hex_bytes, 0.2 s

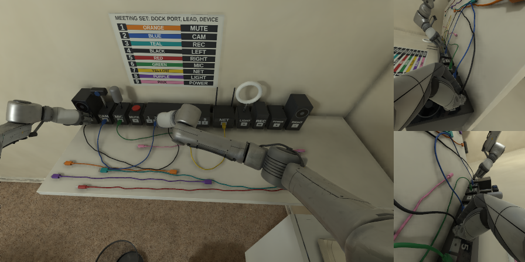R -131 591 589, 3 77 64, -100 0 5, 0, tips 17 40 134, 18 61 135, 7 47 75, -11 44 66. L -533 592 609, 4 77 64, -100 0 5, 0, tips 17 -41 134, 17 -62 135, 7 -47 75, -11 -43 66. Base. Head 0 47. Camera 632, 0 73 68, 100 0 0

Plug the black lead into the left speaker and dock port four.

7E17FF81F7FD7E97FFFFF8008008008008008008008017F480080D7DD7E080781E800800800FFF8008008008008008007FF7FF7F48007F97DC800800800800800
